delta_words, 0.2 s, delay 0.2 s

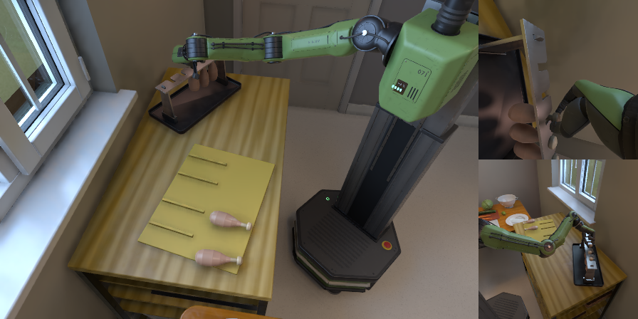R -181 726 1117, 26 70 67, -95 5 32, 8, tips 16 31 124, 15 63 125, 7 45 63, -10 43 56. Base. Camera 913, 1 76 65, 100 -1 0

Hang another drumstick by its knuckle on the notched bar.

R right 8 down 3 near 6 cw 1 close 8t502519494i504480493m500500500r500500501
